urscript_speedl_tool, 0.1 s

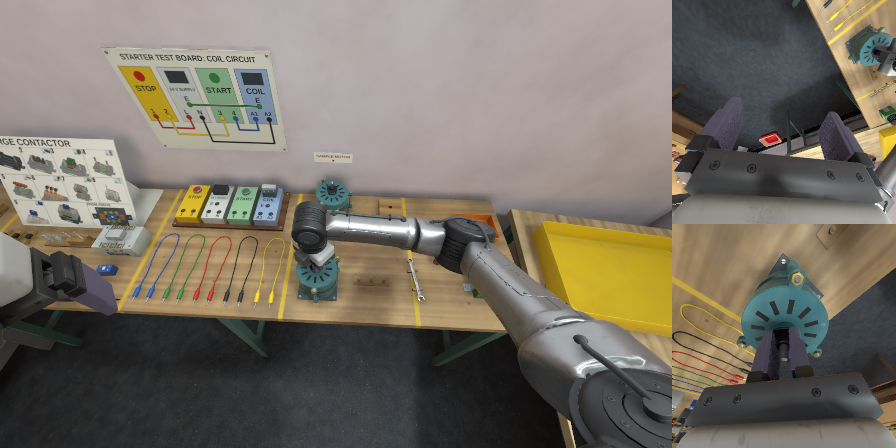R -54 627 328, 0 100 0, 74 0 -67, 16. L -287 270 71, 0 100 0, 80 0 60, 94. Base. Camera 763, 0 81 59, 100 0 0

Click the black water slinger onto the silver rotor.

speedl(in_tool([0.010, 0.001, 0.028, 0.00, 0.00, 0.00]), a=5) # right
rq_move(255) # right
speedl(in_tool([0.000, 0.000, 0.000, 0.00, 0.00, 0.00]), a=5) # left
rq_move(0) # left
set_base([0.000, 0.000, 0.00])
